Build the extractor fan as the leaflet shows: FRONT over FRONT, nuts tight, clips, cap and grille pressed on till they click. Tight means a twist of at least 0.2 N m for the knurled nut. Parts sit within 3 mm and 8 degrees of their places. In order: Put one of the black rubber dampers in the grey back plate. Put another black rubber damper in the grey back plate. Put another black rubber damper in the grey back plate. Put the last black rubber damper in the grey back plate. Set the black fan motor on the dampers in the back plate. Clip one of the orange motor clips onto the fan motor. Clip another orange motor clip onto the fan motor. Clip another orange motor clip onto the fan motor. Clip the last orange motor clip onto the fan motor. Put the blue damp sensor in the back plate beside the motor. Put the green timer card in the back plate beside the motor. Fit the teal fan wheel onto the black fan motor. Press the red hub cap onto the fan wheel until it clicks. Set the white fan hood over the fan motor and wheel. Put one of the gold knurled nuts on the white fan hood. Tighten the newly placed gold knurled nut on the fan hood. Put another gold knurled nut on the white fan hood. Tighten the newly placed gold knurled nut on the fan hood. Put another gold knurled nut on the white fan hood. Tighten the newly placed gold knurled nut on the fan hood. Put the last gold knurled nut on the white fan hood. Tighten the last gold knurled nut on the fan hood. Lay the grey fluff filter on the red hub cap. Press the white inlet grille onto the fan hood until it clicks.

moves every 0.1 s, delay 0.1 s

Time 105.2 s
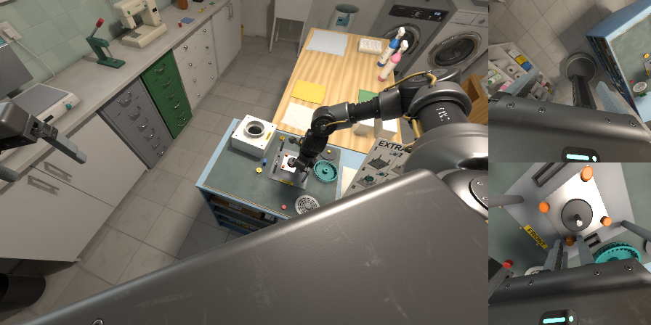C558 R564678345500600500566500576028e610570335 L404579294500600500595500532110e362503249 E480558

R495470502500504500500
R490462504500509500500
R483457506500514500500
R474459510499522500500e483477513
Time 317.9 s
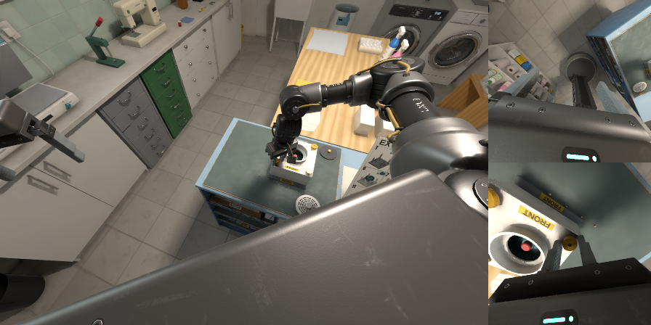C558 R537661347500600500414500450032e592568345 L404577294500600500595500532110e363503248 E480558

R500500500500432500500
R500500500500432500500
R500500500500433500500e497493502
R500500500500433500500
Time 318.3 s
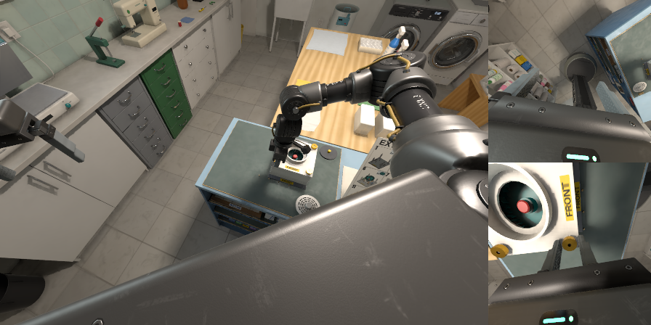C558 R537661347500600500484500401032e591566345 L404577294500600500595500532110e363503248 E480558

R500500500500433500500
R500500500500433500500e497493502
R501500500500432500500
R500499500500433500500
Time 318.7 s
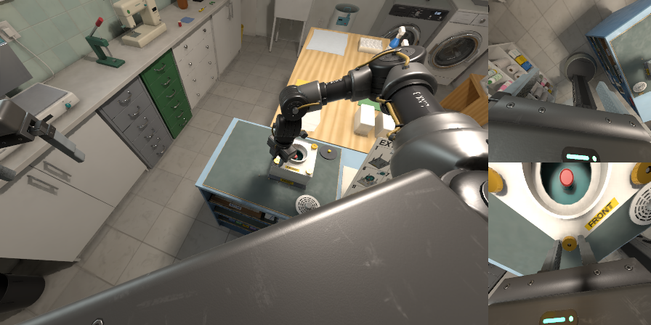C558 R537662347500600500565500424032e590563346 L404577294500600500595500532110e363503248 E480558

R500499500500433500500e496492502
R500500499500432500500
R500500500500432501500
R500500500500432501500e497493501
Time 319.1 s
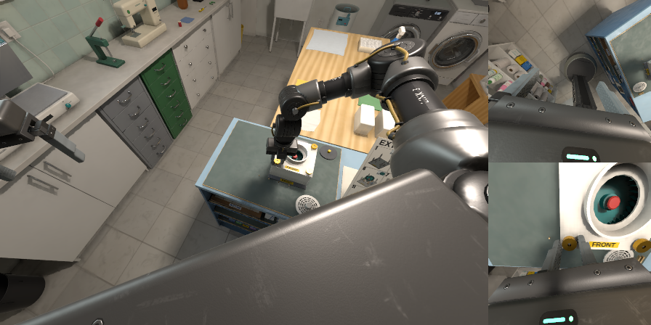C558 R537662347500600500600500501032e588561347 L404578294500600500595500532110e363503248 E480558

R500500500500433500500
R500500500501433500500
R500500500500433500500e496492502
R500499500500433500500
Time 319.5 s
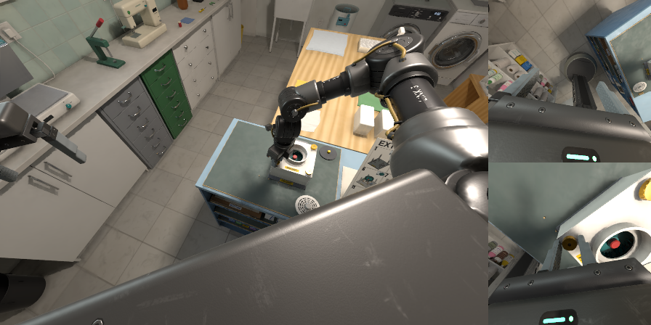C558 R537663347500600500563500578032e587559347 L404578294500600500595500532110e363503249 E480558

R500499499500433500500
R500500500500432500500e502500500
R500500500500432500500
R501500500500432500500
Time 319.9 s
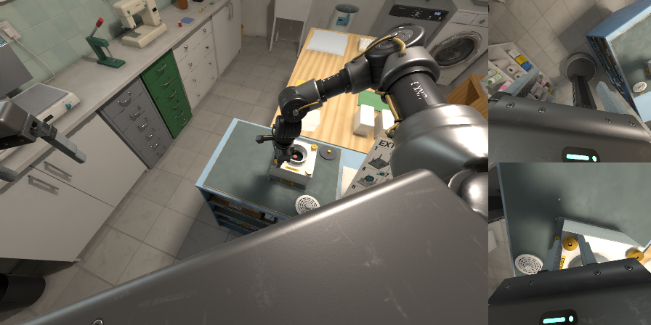C558 R537662347500600500481500598032e586556348 L404578294500600500595500532110e363503249 E480558

R500499500500432500500
R500500500500437500500e495493501
R500500499499458500500
R500500500500480500500
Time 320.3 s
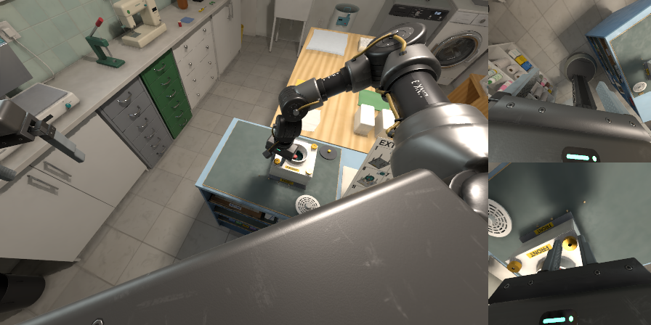C558 R537662347500600500413500549032e585555348 L404578294500600500595500532110e363503249 E480558

hold
R500500500
hold
R500499500500502500468
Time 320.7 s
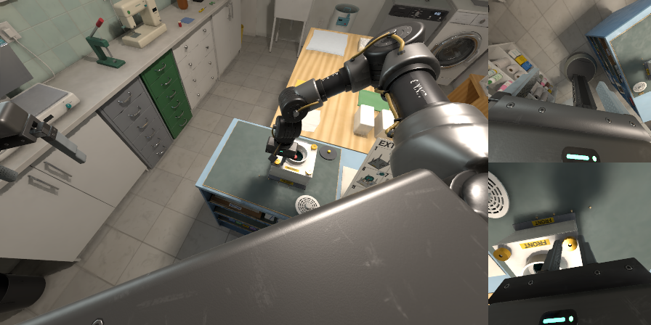C558 R537662347500600500406500533032e585555348 L404578294500600500595500532110e363503249 E480558

R500499500500506500500
R500500500500520500500
R501500500500541500500
R501500500500558500500e502506499
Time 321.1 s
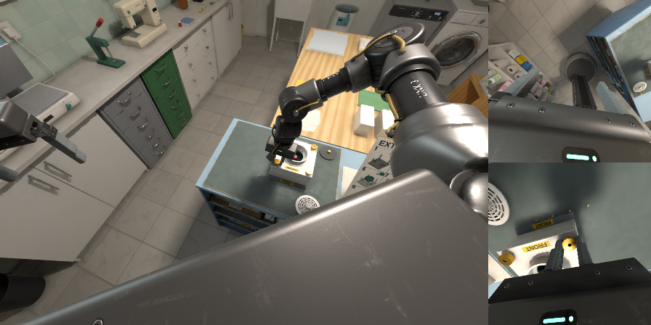C558 R537662347500600500412500548024e585555348 L404578294500600500595500532110e363503249 E480558

R501500500500566500500
R501500499500568500500
R501500499500567500500
R501500499500567500500e504505499
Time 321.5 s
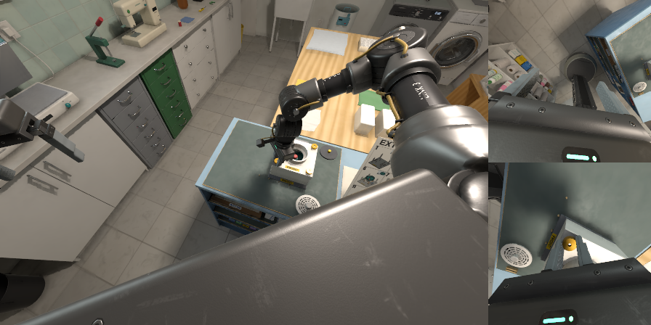C558 R537661347500600500477500597024e587557347 L404577294500600500595500532110e363503248 E480558

R501500499500567500500
R501500499500568500500
R501500499500568500500
R501500499500567500500
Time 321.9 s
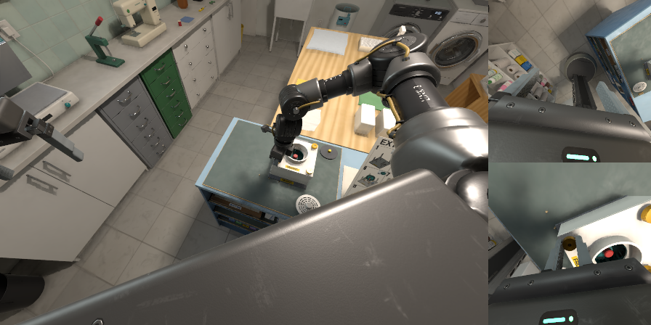C558 R537661347500600500560500580024e588559347 L404577294500600500595500532110e363502248 E480558

R501500499500567500500e503507498
R500500499500568500500
R500500499500568500500
R500500499500567500500e505507498
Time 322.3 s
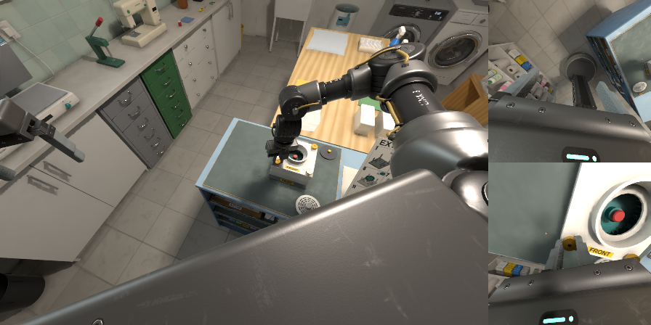C558 R537662347500600500600500505024e590563346 L404578294500600500595500532110e363503248 E480558

R500500499500567500500
R500500499500568500500e504506498
R500500499500568500500
R500500499500567500500e503503499
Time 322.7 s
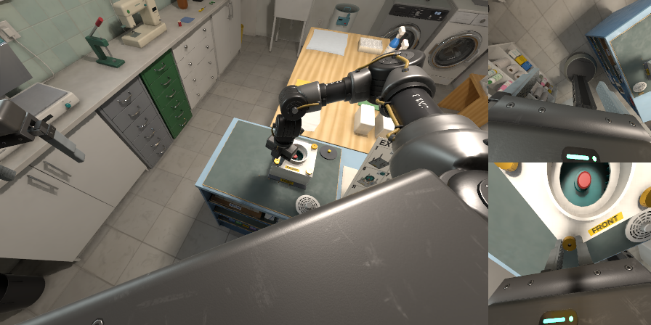C558 R537662347500600500567500426024e591566345 L404578294500600500595500532110e363503248 E480558

R500500499500567500500
R500500499500568500500
R500500499500568500500
R500500499500567500500e500499500
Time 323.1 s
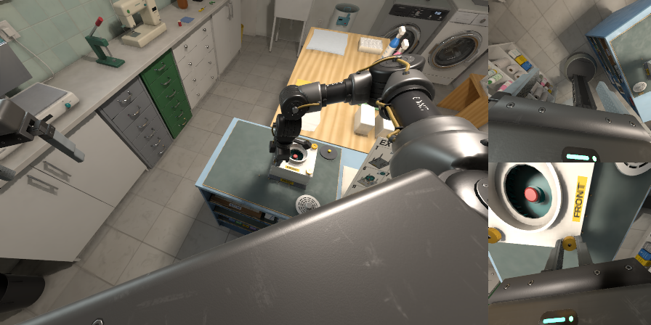C558 R537661347500600500486500401024e592567345 L404577294500600500595500532110e363503248 E480558

R500500499500567500500e499495501
R500500499500567500500
R500500500500567500500
R500500500500555500500
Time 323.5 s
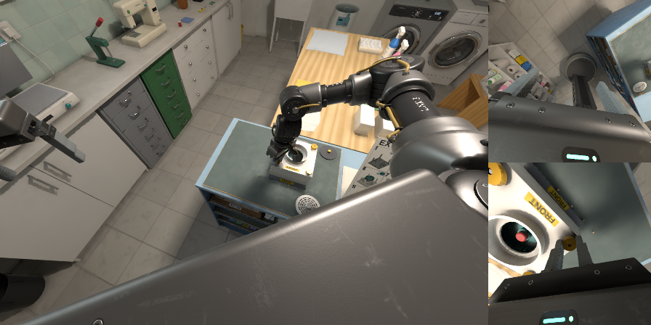C558 R537662347500600500415500447024e592568345 L404578294500600500595500532110e363503248 E480558

R500500500500531500500e499501500
hold
hold
hold
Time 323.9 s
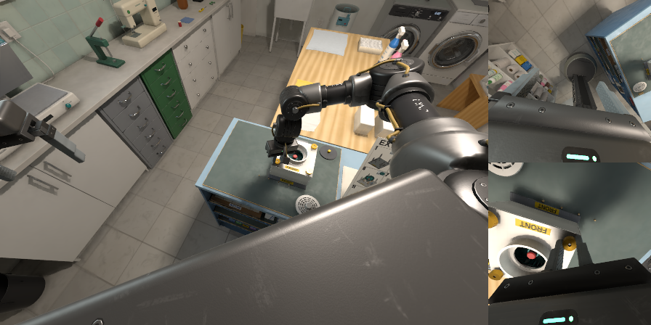C558 R537662347500600500402500482024e592569344 L404578294500600500595500532110e363503249 E480558

R500500500500496500514
R500500500500489500508
R500500500500469500500
R500500500500450500500
R500500500500437500500e498494502
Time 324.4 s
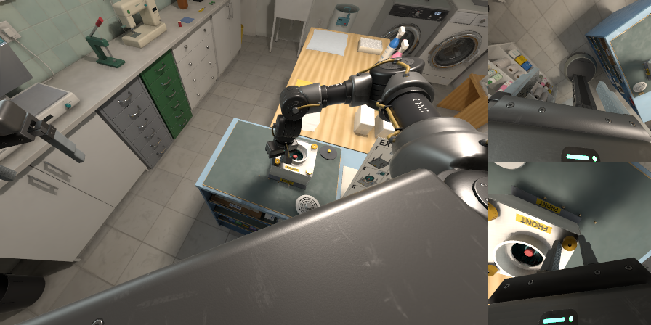C558 R537662347500600500406500466032e592569344 L404578294500600500595500532110e363503248 E480558

R500500499500433500500
R500499499500433500500
R500499499500433500500e498493502
R501500500501432500500
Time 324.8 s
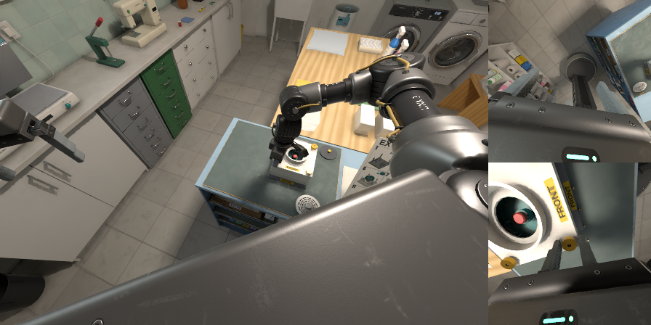C558 R537662347500600499462499408032e591566345 L404577294500600500595500532110e363503248 E480558

R501500500501433500500e496492502
R500500501500433500500
R500499501500433500500
R500500500500433500500e496493502
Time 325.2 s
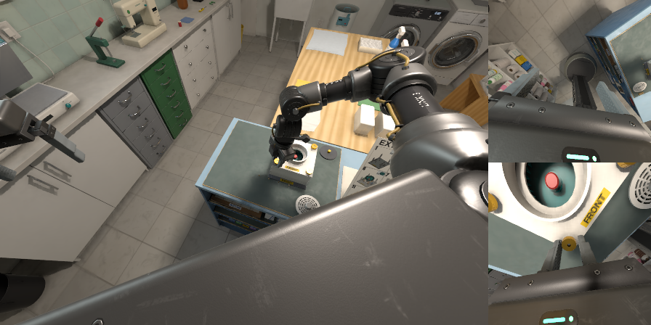C558 R537662347500600500547500412032e590564346 L404578294500600500595500532110e363503249 E480558

R500500499500432500500
R500500500500432500500e494489503
R500500500500433500500
R500499500500433500500
